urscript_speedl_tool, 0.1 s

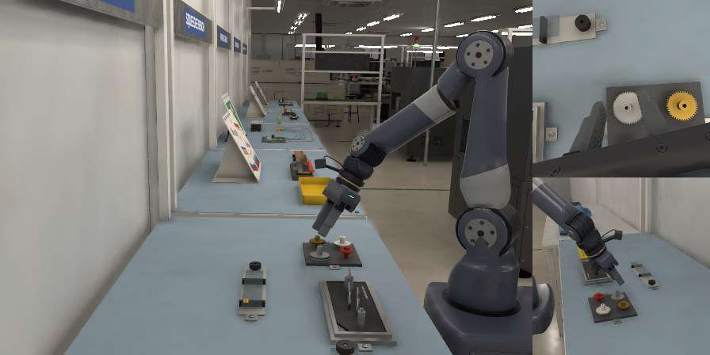R 140 397 1271, -50 86 -11, -20 1 98, 40. Camera 481, 0 21 98, 100 -2 0

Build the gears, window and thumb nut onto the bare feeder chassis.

speedl(in_tool([-0.031, -0.001, 0.051, 0.00, 0.00, 0.00]), a=5)
rq_move(163)
